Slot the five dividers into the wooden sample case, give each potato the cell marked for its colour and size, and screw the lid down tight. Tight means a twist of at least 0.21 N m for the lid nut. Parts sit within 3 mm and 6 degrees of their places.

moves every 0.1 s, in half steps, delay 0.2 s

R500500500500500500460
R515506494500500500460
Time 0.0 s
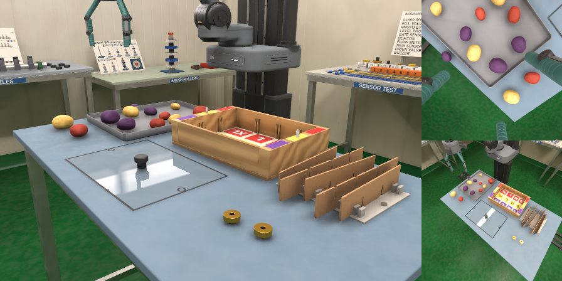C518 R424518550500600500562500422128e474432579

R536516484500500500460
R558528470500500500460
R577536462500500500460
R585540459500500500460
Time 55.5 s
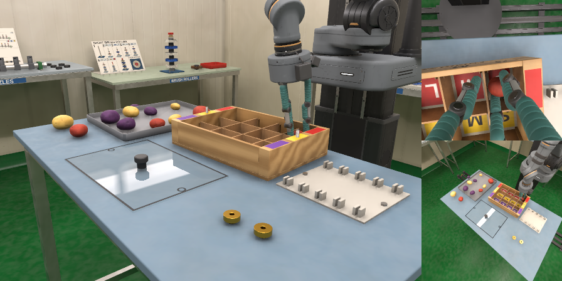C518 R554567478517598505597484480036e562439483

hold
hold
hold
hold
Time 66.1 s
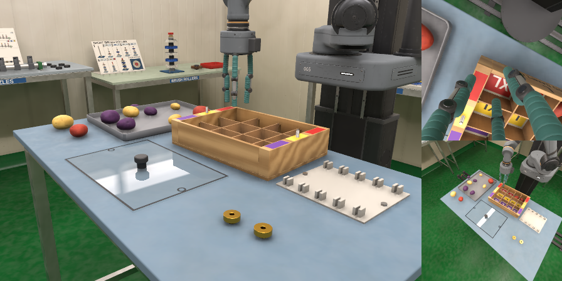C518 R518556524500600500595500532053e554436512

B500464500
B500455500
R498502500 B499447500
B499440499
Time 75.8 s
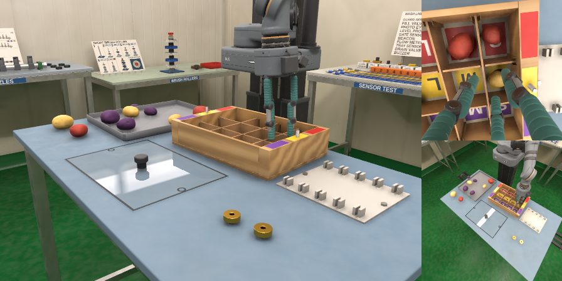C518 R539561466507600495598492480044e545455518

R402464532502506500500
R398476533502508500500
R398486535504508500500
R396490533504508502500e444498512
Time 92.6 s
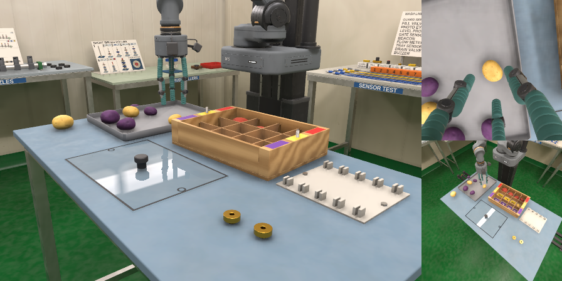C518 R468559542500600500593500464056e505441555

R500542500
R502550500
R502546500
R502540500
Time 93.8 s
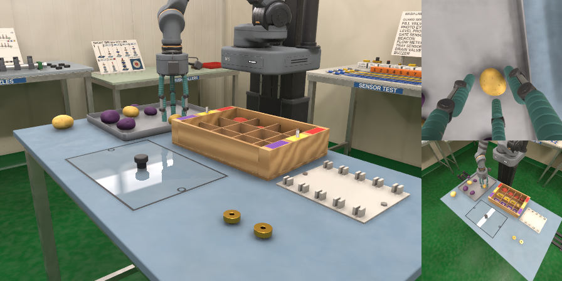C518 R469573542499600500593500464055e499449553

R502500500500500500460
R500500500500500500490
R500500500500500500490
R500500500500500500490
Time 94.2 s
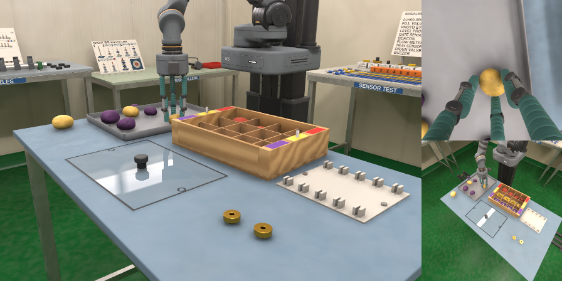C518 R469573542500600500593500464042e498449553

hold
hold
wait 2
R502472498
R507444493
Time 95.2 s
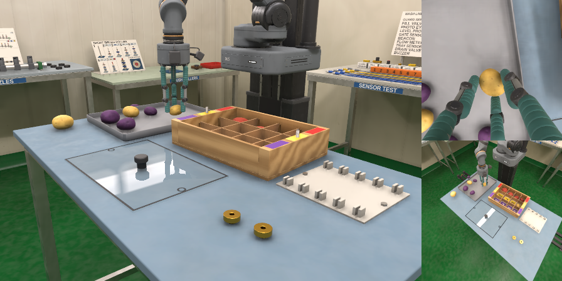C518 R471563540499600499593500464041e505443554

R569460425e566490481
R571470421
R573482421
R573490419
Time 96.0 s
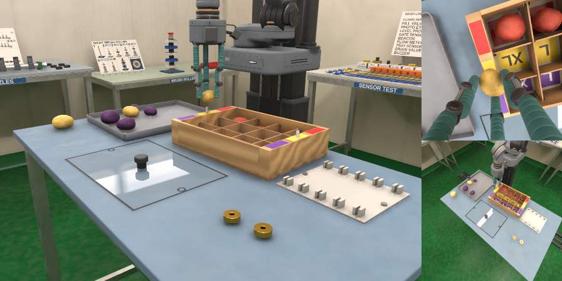C518 R498548509499600501593501464041e530437544

R571514419
R571518421
R571524423
R567530425e531544451
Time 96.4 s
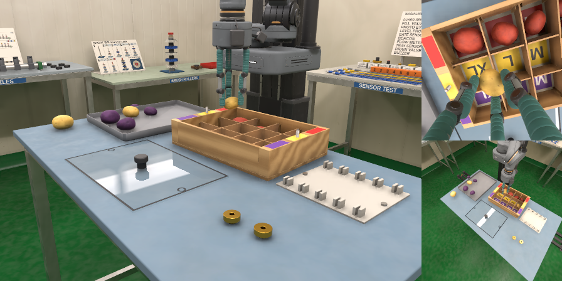C518 R514550492499600501593501463041e537442534

R555538436
R541542452
R521540474
R505536490498500498514
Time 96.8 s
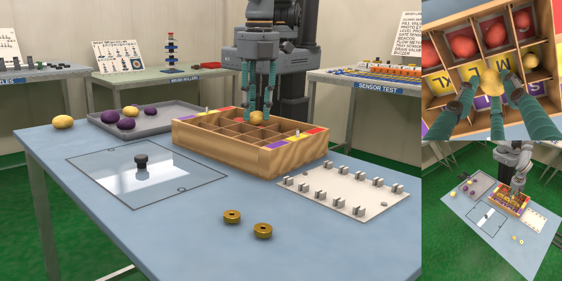C518 R528556476499600501593501464041e543451523

R498522500498500498507
R498508500
hold
hold
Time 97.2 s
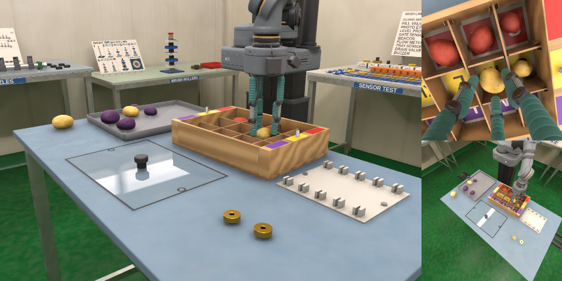C518 R531563472500600501593501464047e544456519

hold
hold
hold
R489480511500502500500
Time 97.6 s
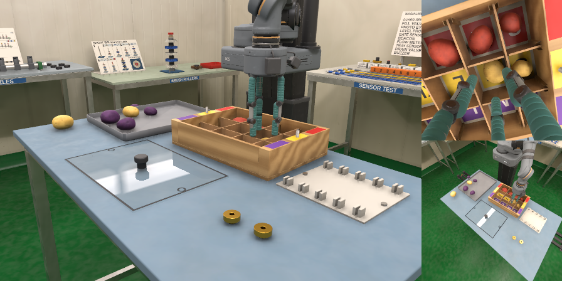C518 R531564472500600500593500464048e544455519

R475460525500506500500
R454456549500510500500
R438466570500514500500
R427478577500516500500
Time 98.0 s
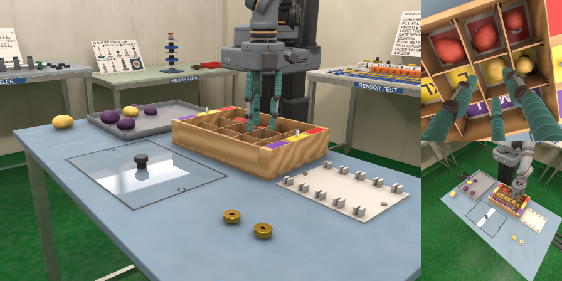C518 R528559475500600500592500462048e543452522

R425484578502518500500
R425490580502518500500e465478544
R425492582502516500500e467486545
R427494583502516500500
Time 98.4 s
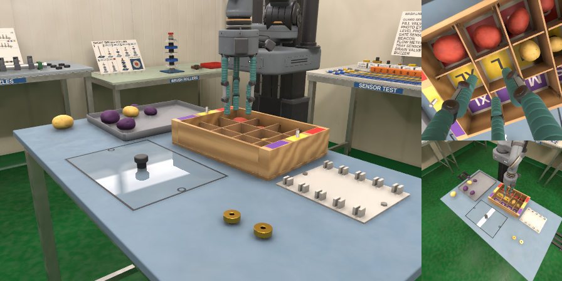C518 R514554491500600499587500451048e536444533

R425496580502518500500
R423498580502518500500
R423500580502518500500
R425500580502518500500
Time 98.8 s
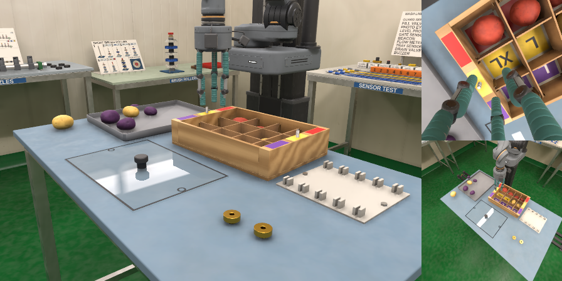C518 R498552508500600499581499441048e529440543

R427502581502516500500
R425502580502516502500
R425504580502518502500
R425504580502518500500
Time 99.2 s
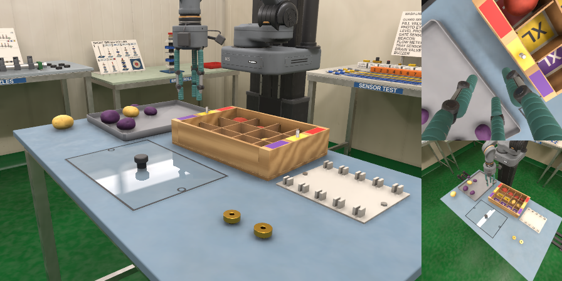C518 R482552526500600499572499431048e519438550

R425506582502518500500
R423506580502516500500e448514533
R425506580502516500500
R427508581502518500500
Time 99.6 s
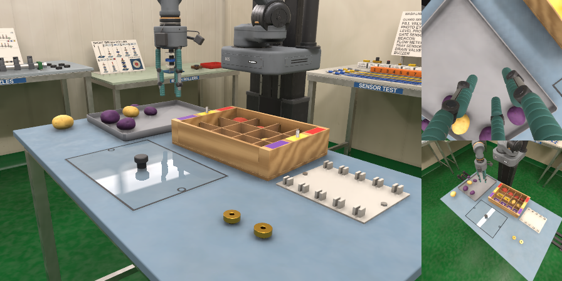C518 R466553544500600499563499422048e507439558

R425508580500518502500
R425510580500518502500
R425510580500516502500
R425514580502516500500
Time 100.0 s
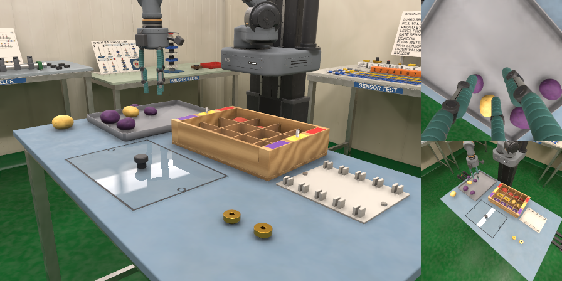C518 R450555561500600499552499415048e495442565

R425516578502518500500
R427518577500516502500e443534540
R434518571500514502500
R452520555500512502500
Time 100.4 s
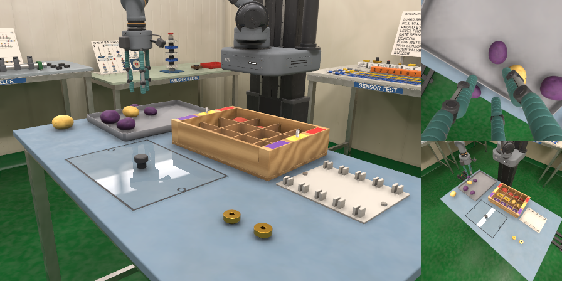C518 R434558579501600500541500409048e480447574

R466522535502508502500
R482514516
hold
R500498498500500502500
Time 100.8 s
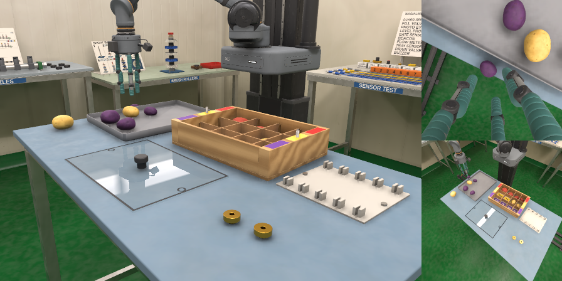C518 R423562591501600500533499405048e470454582

hold
R500502500
R502518500
R502536502
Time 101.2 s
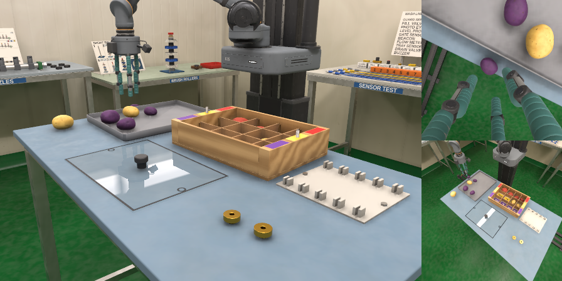C518 R423563592500600500532500405048e470454582

R502544502
R502544502
R502538500
R500530500
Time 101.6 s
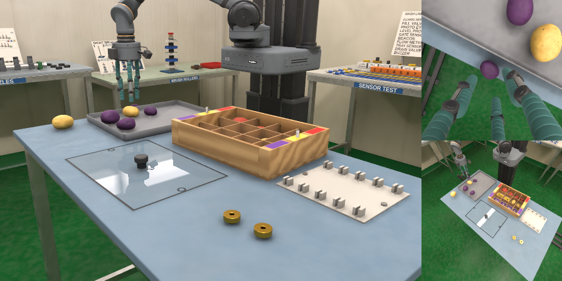C518 R423569592500600500532500405048e468457583

R500516500
hold
hold
R500498500500500500460
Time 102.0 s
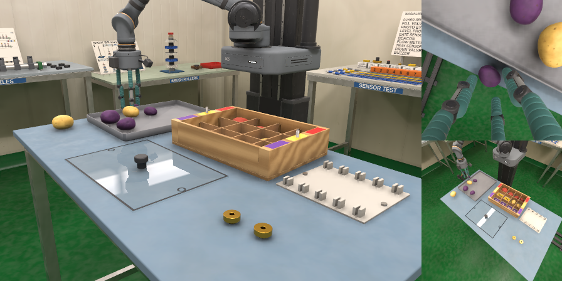C518 R423575592500600500532500405048e466461583

R498500500500500500460
R498502500500500500460
R500502500500500500460
R500502500500500500490
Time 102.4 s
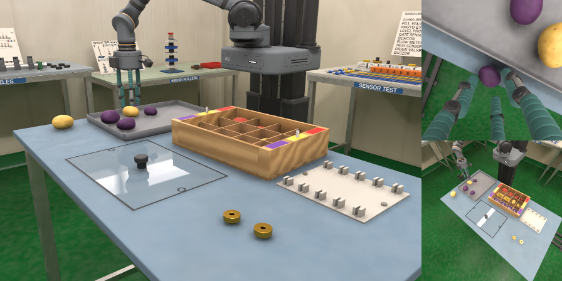C518 R423575592500600500532500405042e466461583

R500502502500500500490
R500502502500500500490
hold
hold
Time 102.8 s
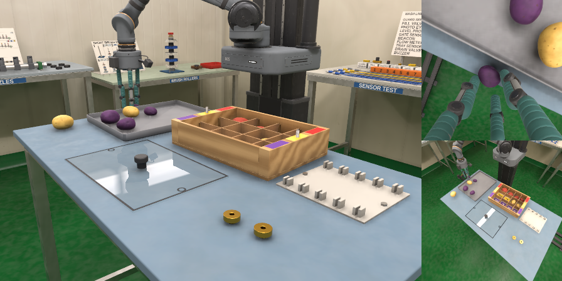C518 R423575592500600500532500405038e466461583

hold
R502478498
R507456493
R521446470500502500500
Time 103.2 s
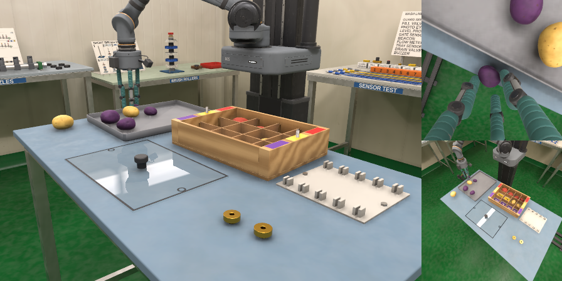C518 R423575592500600500532500405038e466461583

R540450448
R552458429500502500500
R559466418498502500500
R561474416498504500500
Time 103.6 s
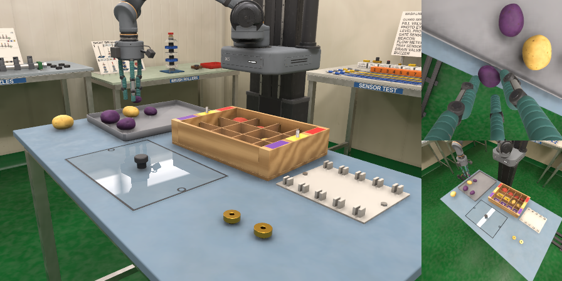C518 R427565586499600500531500405038e473453579

R563480416
R564482414498502498500
R564484412498502498500
R564486412498504498500
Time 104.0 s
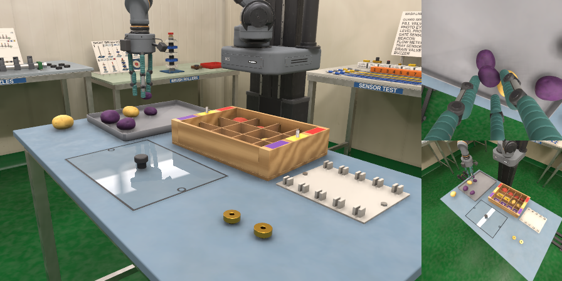C518 R440559568498600499529500404038e486446569

R564488414498504500500
R562488414496502500500e560496464
R562488412496502500500
R564490414498504500500
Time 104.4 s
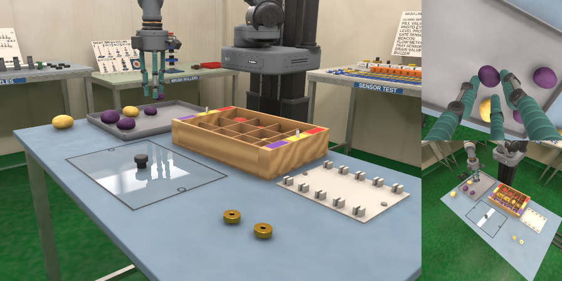C518 R454556549498600498527499404038e498442560

R562492414
R564494412498502500500
R564494412
R564494414496504500500
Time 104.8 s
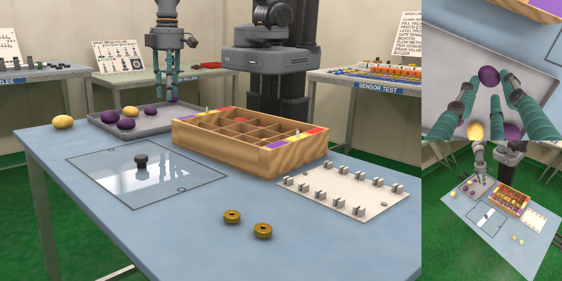C518 R467554530498600497525498403038e510441552

R564494414
R564496412498502500500
R564496412498502500500
R564498412498504500500e542520464
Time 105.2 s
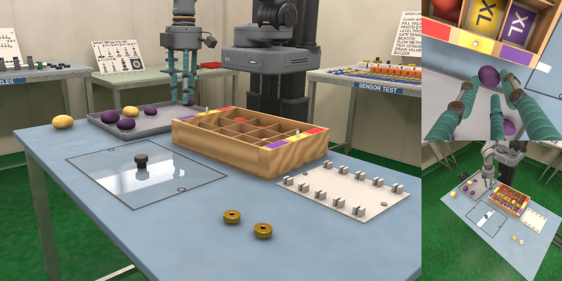C518 R481552511497600496522497403038e519442544

R564498412496504500500e538518464
R564500414e532516461
R562500414496502502500e535522460
R562502412
